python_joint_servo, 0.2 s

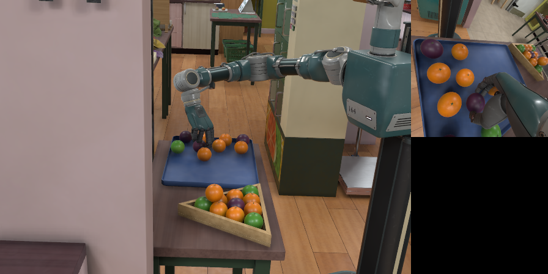R joints 59 67 -61 87 103 -91 -92, 469 -343 803, 6 -20 -98, -34 92 -21, 40, tips 15 18 124, 24 74 126, 6 74 125, -10 40 65, -21 39 59. Torso joints 596. Camera 973 1044 1419, -33 -87 -37, -94 34 3
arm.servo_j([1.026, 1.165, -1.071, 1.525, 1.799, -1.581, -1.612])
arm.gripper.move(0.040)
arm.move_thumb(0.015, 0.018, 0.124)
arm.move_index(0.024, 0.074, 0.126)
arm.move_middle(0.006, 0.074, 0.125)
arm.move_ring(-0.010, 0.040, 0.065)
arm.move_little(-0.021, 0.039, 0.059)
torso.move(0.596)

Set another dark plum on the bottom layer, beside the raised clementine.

arm.servo_j([1.030, 1.164, -1.069, 1.528, 1.800, -1.584, -1.607])
arm.gripper.move(0.025)
arm.move_thumb(0.016, 0.029, 0.122)
arm.move_index(0.023, 0.069, 0.124)
arm.move_middle(0.006, 0.069, 0.124)
arm.move_ring(-0.010, 0.040, 0.063)
arm.move_little(-0.020, 0.039, 0.056)
